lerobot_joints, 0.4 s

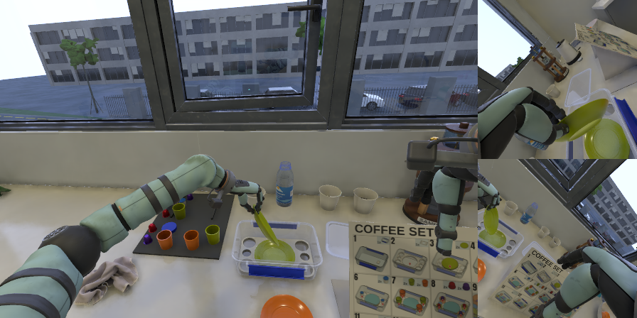R joints 129 65 -84 116 120 -98 110, 457 -97 1185, 0 0 -100, 100 0 0, 81, tips 13 -10 103, 18 89 104, 3 90 105. L joints 64 55 -40 78 109 -64 -6, 638 207 986, 14 -16 -98, -65 73 -21, 0, tips 13 -33 103, 21 -42 104, 5 -45 105. Torso joints 236. Base. Camera 154 36 1393, 83 36 -43, 38 -92 -5
{"right_j1.pos": 128.5, "right_j2.pos": 64.8, "right_j3.pos": -83.9, "right_j4.pos": 115.6, "right_j5.pos": 120.1, "right_j6.pos": -98.0, "right_j7.pos": 109.7, "right_grip.pos": 100, "right_thumb_x.pos": 12.6, "right_thumb_y.pos": -10.3, "right_thumb_z.pos": 103.3, "right_index_x.pos": 17.8, "right_index_y.pos": 89.0, "right_index_z.pos": 104.3, "right_middle_x.pos": 3.4, "right_middle_y.pos": 89.6, "right_middle_z.pos": 105.3, "left_j1.pos": 64.3, "left_j2.pos": 55.5, "left_j3.pos": -40.4, "left_j4.pos": 77.9, "left_j5.pos": 108.5, "left_j6.pos": -63.7, "left_j7.pos": -5.8, "left_grip.pos": 0, "left_thumb_x.pos": 12.7, "left_thumb_y.pos": -33.4, "left_thumb_z.pos": 103.2, "left_index_x.pos": 20.7, "left_index_y.pos": -41.7, "left_index_z.pos": 104.3, "left_middle_x.pos": 4.6, "left_middle_y.pos": -44.6, "left_middle_z.pos": 105.0, "t1.pos": 236.1, "forward.pos": 0.0, "left.pos": 0.0, "turn_left.pos": 0.0}

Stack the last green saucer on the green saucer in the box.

{"right_j1.pos": 128.6, "right_j2.pos": 64.8, "right_j3.pos": -83.9, "right_j4.pos": 115.8, "right_j5.pos": 120.2, "right_j6.pos": -98.0, "right_j7.pos": 109.8, "right_grip.pos": 100, "right_thumb_x.pos": 12.6, "right_thumb_y.pos": -10.3, "right_thumb_z.pos": 103.3, "right_index_x.pos": 17.8, "right_index_y.pos": 89.0, "right_index_z.pos": 104.3, "right_middle_x.pos": 3.4, "right_middle_y.pos": 89.6, "right_middle_z.pos": 105.3, "left_j1.pos": 71.8, "left_j2.pos": 41.5, "left_j3.pos": -43.7, "left_j4.pos": 59.7, "left_j5.pos": 102.0, "left_j6.pos": -60.9, "left_j7.pos": -8.7, "left_grip.pos": 0, "left_thumb_x.pos": 15.7, "left_thumb_y.pos": -48.4, "left_thumb_z.pos": 97.2, "left_index_x.pos": 16.3, "left_index_y.pos": -30.7, "left_index_z.pos": 98.7, "left_middle_x.pos": 4.4, "left_middle_y.pos": -38.3, "left_middle_z.pos": 101.7, "t1.pos": 236.1, "forward.pos": -0.1, "left.pos": 0.1, "turn_left.pos": 0.0}
